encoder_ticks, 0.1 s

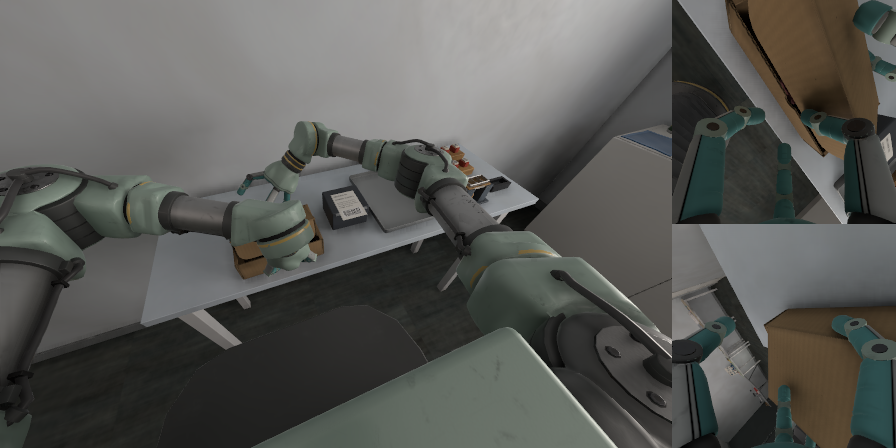R joints 81 21 -83 64 -81 75 -32, 600 15 109, -7 72 -70, -75 -50 -44, 120, tips 0 -68 147, 59 33 147, -59 34 147. L joints 93 7 -100 121 -152 111 80, 430 -27 88, 43 0 -90, 90 1 43, 48, tips 0 30 146, 29 -16 147, -29 -16 147. Torso joints 315. Base. Head -20 48. Camera 100 -28 548, 62 -23 -75, -35 -94 0
2965,2287,1102,2777,1129,2902,1687,120,0,-68,147,59,33,147,-59,34,147,3104,2132,907,3428,314,3315,2959,48,0,30,146,29,-16,147,-29,-16,147,315,0,0,2048,1816,2593

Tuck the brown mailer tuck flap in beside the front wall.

2953,2333,1105,2900,1077,2791,1755,120,0,-68,147,58,35,146,-59,34,147,3107,2119,859,3438,282,3294,3009,51,0,35,147,29,-16,147,-29,-15,147,313,0,0,2048,1816,2593
